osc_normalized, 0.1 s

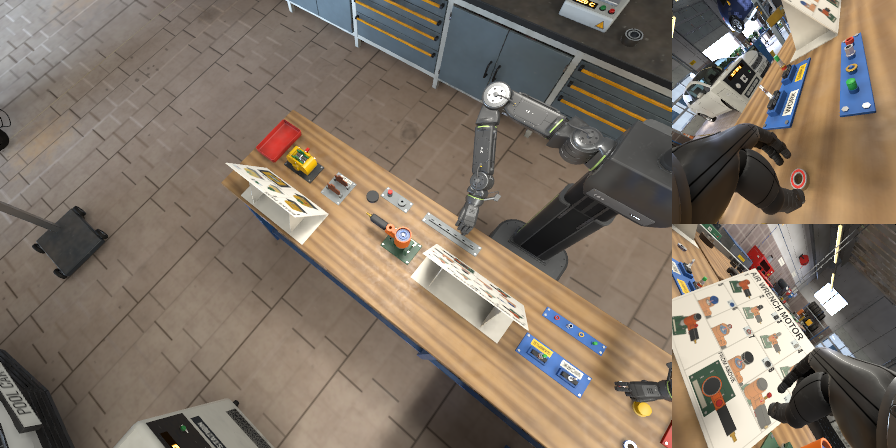R 413 -345 214, 34 0 -94, 87 38 31, 6, tips 12 26 105, 13 53 105, 5 36 62, -9 34 56, -18 33 50. L 488 422 33, 0 0 -100, -71 71 0, 38, tips 13 -14 104, 20 -65 105, 5 -64 105, -8 -33 55, -18 -32 50. Base. Camera 983 -309 1548, -20 -31 -93, -64 76 -12

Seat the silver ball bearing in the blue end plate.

[0.000, 0.000, 0.000, 0.000, 0.000, 0.000, 0.85, 0.000, 0.000, 0.000, 0.000, 0.000, 0.000, 0.000, 0.000, 0.000, 0.000, 0.000, 0.000, 0.000, 0.000, 0.000, 0.002, 0.000, -0.030, 0.000, 0.000, 0.000, 0.05, 0.000, 0.000, 0.000, 0.000, 0.000, 0.000, 0.000, 0.000, 0.000, 0.000, 0.000, 0.000, 0.000, 0.000, 0.000, 0.000, 0.000, 0.000]
